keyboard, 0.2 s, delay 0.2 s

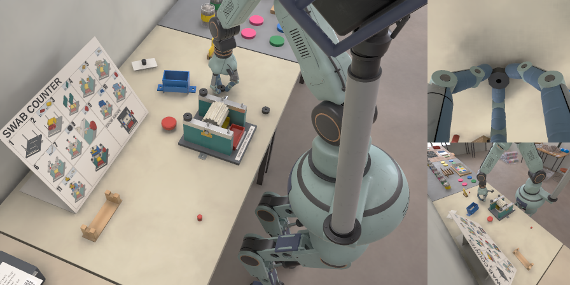R 49 997 1082, 0 100 0, -99 0 14, 21, tips 0 -18 146, 16 9 146, -16 9 146. Base. Camera 1013, 2 77 64, 100 -2 0

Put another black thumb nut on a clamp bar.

> d1 r15 s1 q3 x16
